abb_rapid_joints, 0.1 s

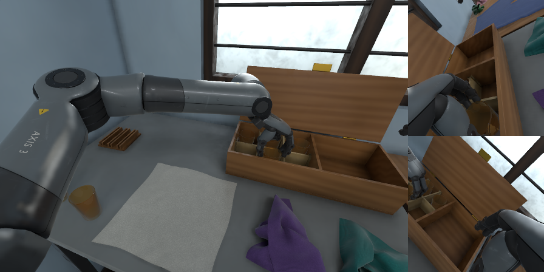R joints 74 103 -51 99 -75 72 -171, 529 -320 227, -1 0 -100, 99 17 -1, 96, tips 17 -13 122, 29 106 123, 6 107 125, -18 107 121. L joints 100 49 -86 95 107 -46 -1, 605 -46 87, 0 1 -100, -42 91 1, 55, tips 17 -11 123, 27 -82 124, 6 -82 124, -13 -40 67. Torso joints 446. Base. Head 17 34. Camera 135 26 440, 79 24 -56, 30 -96 0
T_ROB_R: MoveAbsJ [73.5,103.4,-50.9,98.9,-75.4,71.6,-170.8], vmax, fine, tool0;
T_ROB_R: g_MoveTo 96.0;
T_ROB_R: Set_thumb [16.8,-12.7,121.9];
T_ROB_R: Set_index [29.1,106.0,123.5];
T_ROB_R: Set_middle [5.6,107.0,124.6];
T_ROB_R: Set_ring [-18.0,106.8,121.1];
T_ROB_L: MoveAbsJ [99.8,48.7,-85.7,94.8,106.9,-46.4,-0.6], vmax, fine, tool0;
T_ROB_L: g_MoveTo 54.8;
T_ROB_L: Set_thumb [17.0,-10.9,123.4];
T_ROB_L: Set_index [26.8,-82.2,124.5];
T_ROB_L: Set_middle [5.6,-82.3,124.4];
T_ROB_L: Set_ring [-13.1,-40.3,66.6];
Set_torso [446.4];
Set_base [0.0,0.0,0.0];
Set_head [17.2,34.4];

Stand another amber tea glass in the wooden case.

T_ROB_L: MoveAbsJ [100.2,48.8,-85.0,94.5,107.4,-47.3,-0.8], vmax, fine, tool0;
T_ROB_L: Set_thumb [17.1,-10.9,123.4];
T_ROB_L: Set_index [26.7,-82.0,124.5];
T_ROB_L: Set_middle [5.6,-82.5,124.4];
T_ROB_L: Set_ring [-13.3,-39.9,66.7];
